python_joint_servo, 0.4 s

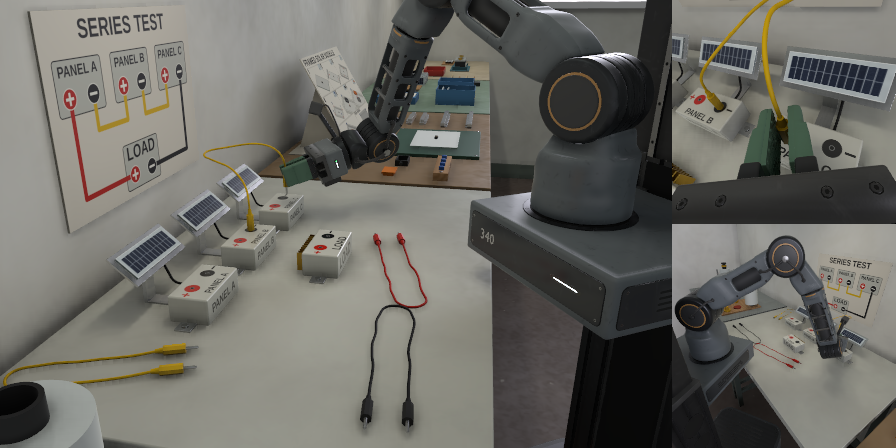R joints 71 53 104 104 65 24, 380 -425 102, 95 -6 -29, -7 -100 0, 11. Torso joints 527. Base. Camera 677 650 427, -32 -88 -36, -94 35 -1
arm.servo_j([1.241, 0.918, 1.817, 1.818, 1.141, 0.415])
arm.gripper.move(0.011)
torso.move(0.527)
base.move(0.000, 0.000, 0.000)

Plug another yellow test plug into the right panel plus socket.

arm.servo_j([1.196, 0.973, 1.756, 1.859, 1.122, 0.417])
arm.gripper.move(0.000)
